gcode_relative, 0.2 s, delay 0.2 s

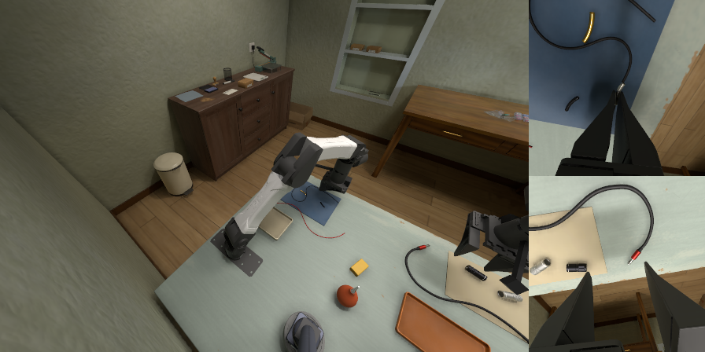R 388 -266 147, 17 10 -98, -8 99 8, 64. L 480 185 36, -1 4 -100, 100 5 -1, 6. Camera -96 50 648, 56 44 -71, 62 -79 0

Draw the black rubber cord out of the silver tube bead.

T1 G91 G1 X-8.9 Y33.6 Z31.2 A6.1 B-10.1 C7.4 S56.0
T2 G91 G1 X-8.2 Y15.1 Z54.6 A-3.0 B-5.2 C-1.6 S0.0
